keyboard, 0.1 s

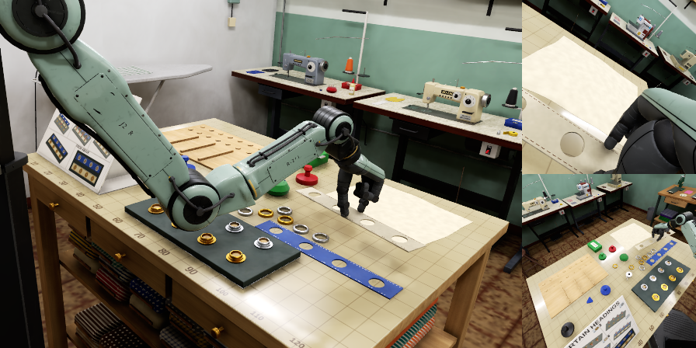R 266 499 1053, 1 100 0, 84 -1 54, 20, tips 19 29 149, 20 82 151, 8 53 77, -13 50 69. Base. Camera 595, 3 37 93, 100 -7 0

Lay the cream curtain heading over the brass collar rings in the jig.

> a20 r5 s2 q1 x14
